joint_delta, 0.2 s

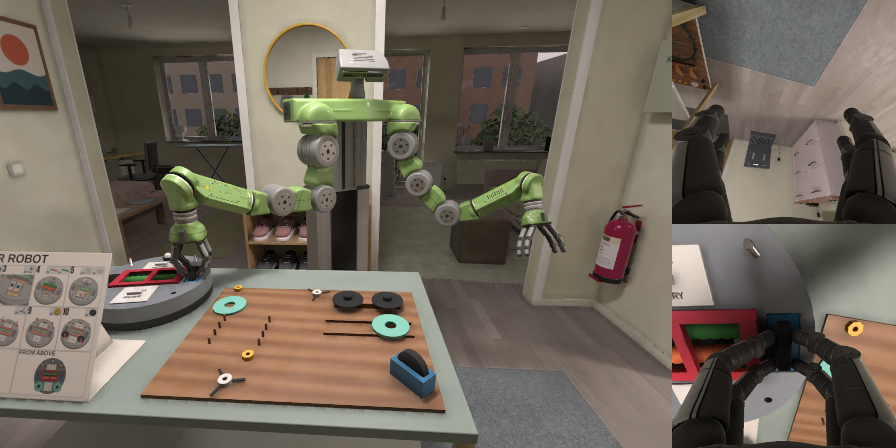R joints 79 2 83 30 116 152 -29, 158 -651 87, 0 0 -100, 41 91 0, 16, tips 19 -16 147, 18 16 147, -18 16 147, -18 -16 147. L joints 37 26 8 90 149 138 -9, 550 455 35, 41 -14 -90, 32 95 0, 126, tips 18 74 147, 18 -74 147, -18 -74 147, -18 74 147. Torso joints 601. Base. Camera 1118 -730 506, -82 48 -31, 51 86 -1

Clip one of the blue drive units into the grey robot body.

R500502499497499500500503t500498499i500502499m500501499r500498499 L499499500501500500500500 B500500500
